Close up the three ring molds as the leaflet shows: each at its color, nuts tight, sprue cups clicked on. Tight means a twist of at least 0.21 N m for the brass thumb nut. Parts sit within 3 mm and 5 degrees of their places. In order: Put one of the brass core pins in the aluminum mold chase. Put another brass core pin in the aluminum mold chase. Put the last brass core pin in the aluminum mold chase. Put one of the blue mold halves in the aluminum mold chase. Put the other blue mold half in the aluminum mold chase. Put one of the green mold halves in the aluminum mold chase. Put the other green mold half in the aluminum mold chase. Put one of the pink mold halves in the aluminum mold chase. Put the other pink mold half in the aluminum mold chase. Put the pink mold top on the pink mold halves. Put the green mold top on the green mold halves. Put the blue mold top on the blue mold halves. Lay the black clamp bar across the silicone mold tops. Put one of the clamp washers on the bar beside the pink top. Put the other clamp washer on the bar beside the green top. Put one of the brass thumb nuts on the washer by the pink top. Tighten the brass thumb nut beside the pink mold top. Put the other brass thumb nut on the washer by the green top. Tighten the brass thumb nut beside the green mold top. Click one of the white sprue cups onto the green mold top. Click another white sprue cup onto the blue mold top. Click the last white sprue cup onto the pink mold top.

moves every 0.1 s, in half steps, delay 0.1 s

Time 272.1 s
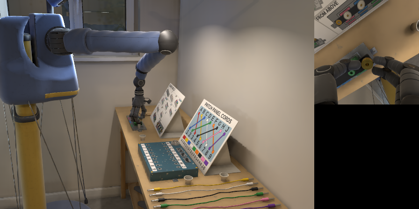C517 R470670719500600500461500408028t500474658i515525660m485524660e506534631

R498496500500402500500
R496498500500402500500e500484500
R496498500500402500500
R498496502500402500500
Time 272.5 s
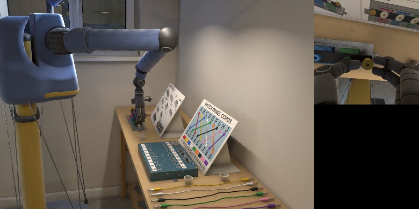C517 R470670718500600500534500406028t500474658i515525660m485524660e506531632

R496498500500402500500e500488498
R496498500500402500500
R498496500500406500500t500504500i500496500m500496500
R496498500500420500500t500502499i500498499m500498499e498492500
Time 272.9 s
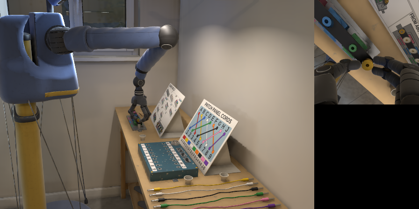C517 R470670718500600500588500453028t500474658i515525660m485524660e506527634

R498498500500438500500t500506497i500495498m500494498
R498496502500466500500t500510495i500492496m500492496
R498496500t500514493i500489495m500489495
Rt500512494
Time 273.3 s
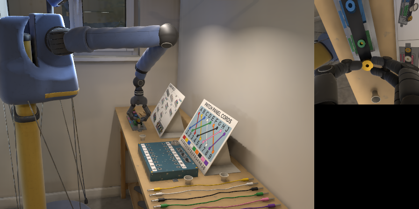C517 R470670718500600500599500489018t500479657i515519658m485520659e506526635

Ri500492498m500489496
R498496500498504500500t500510496i500493498m500491496
R498496500498524500500t500508497i500494499m500492497
R498498502500548500500t500506497i500496499m500494497
R498498502500572500500t500503499i500499500m500497498e500510486
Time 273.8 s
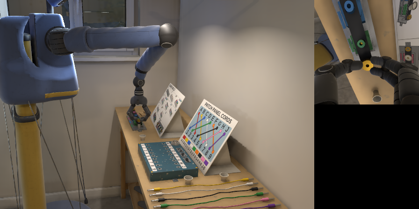C517 R470670719500600500598500482017t500479658i515518658m485520660e506526635

R498498500500592500500t500502499
R496498502500598500500m500498498
R496498500500598500500t500502499i500500501e498516488
R496498500500596500500
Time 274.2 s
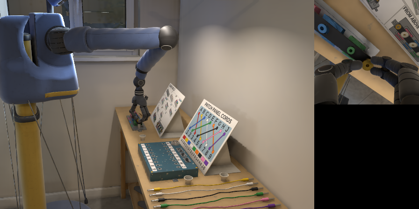C517 R470670719500600500569500427019t500479658i515519658m485521660e506529633

R496498500500598498500i500499500
R494498500498598498500e500514494
R494498500500598500500
R494498502500598500500i500498499m500496498e498516490
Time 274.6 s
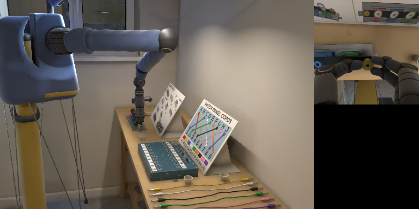C517 R471670719500600500503500400019t500479658i515519659m485521660e506532632

R494498500500598500500t500503499
R492498502500596500500
R492498502500596500500i500497499e500514494
R492498502500600498500e500510496
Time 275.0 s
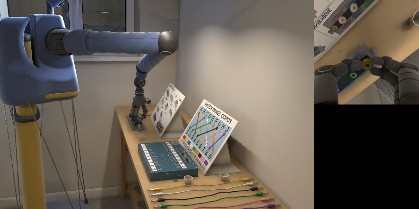C517 R471670718500600500435500424019t500479658i515519659m485520659e505535629

R492498504500598498500m500497499e500514494
R492498504500596500500e498518488
R494498504500594500500e500514490
R494498504500594500500
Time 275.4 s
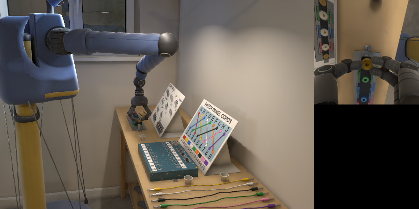C517 R471670718500600500401500487019t500478658i515519659m485519659e505537628

R494498504500594498500i500499499m500499500
R494498504500594498500e498512494
R494498506500596500500
R494498506500594500500m500500501
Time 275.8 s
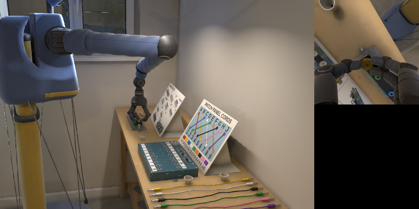C517 R471670718500600500412500547019t500477658i515518659m485519659e505540627

R494500504500594500500t500504498e498514490
R494500504500594500500
R494498506500594500500t500504499e498512492
R494498506500594498500m500500499
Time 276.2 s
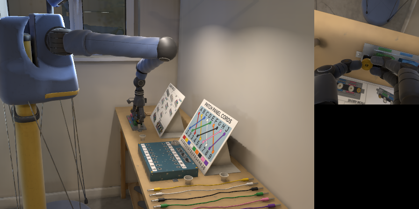C517 R470670718500600500472500596019t500477658i515518658m485519660e504542625

R494498506500592498500e498512498
R496500506500592500500i500500501
R496498504500592500500e498508492
R496498504500582500500t500505498m500499499
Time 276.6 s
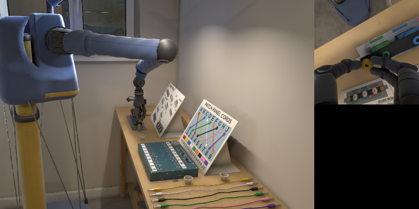C517 R470670718500600500540500591019t500477658i515518658m485519660e504545625

R496498506500564498500t500504499
R498498506500540498500t500501500m500499500
Rt500499500m500501500
R498498504500484500500t500497500i500502500m500502500
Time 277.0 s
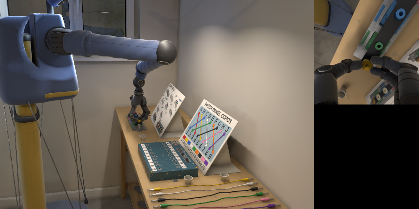C517 R470670718500600500579500562019t500478658i515519659m485520660e504546625

R498498504500456500500t500496500i500504500m500503500
R498498502500432500500m500503500e500490496
R498498502500416500500
R498496502500408500500
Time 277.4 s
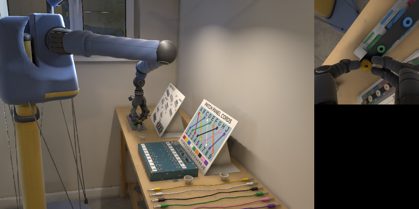C517 R470670718500600500558500581026t500474658i515521659m485523660e504545625

R498498500500406500500e500490496
R498498500500406500500
R498498502500406500500
R498496502500406500500t500501500i500501500e500486500
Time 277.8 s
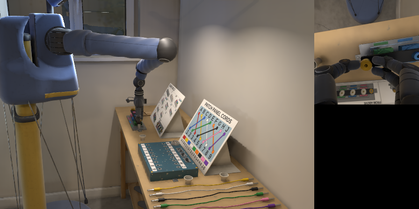C517 R470670718500600500501500600028t500473658i515522659m485524660e505543626

R498496502500406500500
R498496502498406500500
R498498502498406500500e502492502
R498498502500406500500
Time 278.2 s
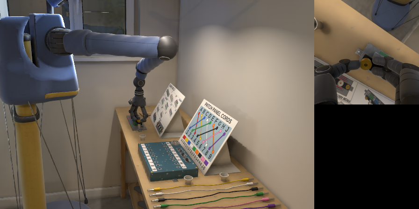C517 R470670718500600500429500571028t500473659i515523659m485524660e505541627

R496498502500408500500t500502499
R496498500500406500500e502488500
R498496500500406500500
R498496500500406500500
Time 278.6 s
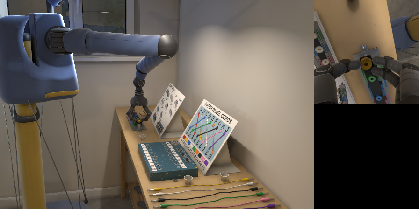C517 R470670719500600500400500508027t500474658i515523659m485524660e505538629

R496498500500404500500e500490500
R496498502500404500500t500500501
R496496502500402500500e500488502
R496498500500402500500t500499500
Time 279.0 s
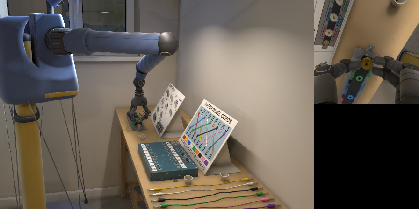C517 R470670718500600500415500447027t500475658i515523659m485524660e505536630

R498498500500402500500i500501500e500486500
R498498502500404500500i500501501m500501500
R498496502500402500500
R496498500498402500500e500492504
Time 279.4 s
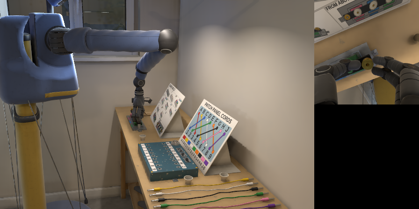C517 R470670719500600500481500402028t500474658i515524659m485524660e506532631

R496496500500402500500
R496496502500402500500t500500501e500484498
R498496500500402500500
R496498500500402500500
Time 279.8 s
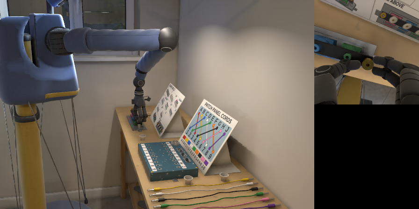C517 R470670719500600500552500415029t500474658i515524660m485525660e506530633

R496500500500404502500t500501500i500499500m500499500e498488504
R498498500500412500500
R498496502500428500500t500505498i500496499m500496499
R496496500500456500500t500504500i500496500m500496500
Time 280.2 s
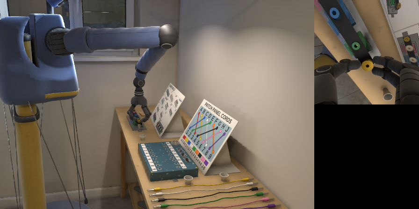C517 R470670719500600500595500469028t500474659i515524660m485524660e506527635

R496498500500482500500t500504498i500497499m500497499
Rt500508496i500494497m500493497
Ri500494497
hold
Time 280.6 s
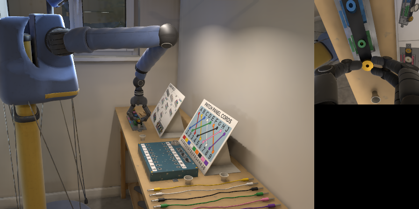C517 R470670719500600500599500489021t500478658i515520659m485522660e506526635

R498496500498516500500t500507498i500495499m500493498
R498496502498538500500t500506498i500496499
R498496502500564500500m500494498e500506488
R498498502500584500500t500505498i500497499
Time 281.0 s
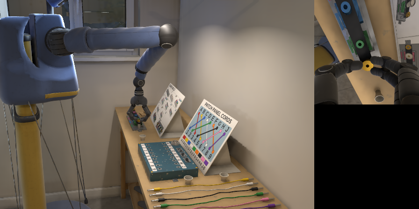C517 R470670719500600500597500476018t500479658i515518659m485521660e506527635

R496498502500594498500t500504498m500495498
R496498500500598498500i500498499m500496498e498520486
R496498500500600500500t500502499
R494498500500600500500i500499500m500497499e498518488
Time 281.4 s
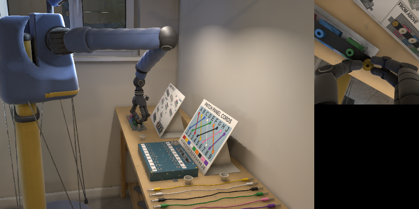C517 R470670719500600500561500421018t500479658i515519659m485521660e506529634

R494498500500598498500t500501500
R492498502500598498500e500512492
R492498502500598500500e498514488
R492500502500598500500e498516486
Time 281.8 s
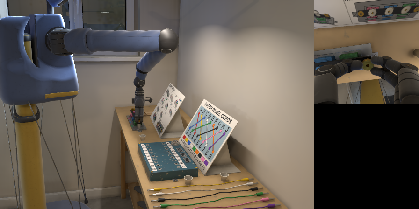C517 R471670719500600500501500400019t500479658i515519659m485521660e506532632

R494500502500598498500e498518486
R496496502500598498500t500503499i500497499
R494498502500596500500
R494498502500598500500t500502499e500514490
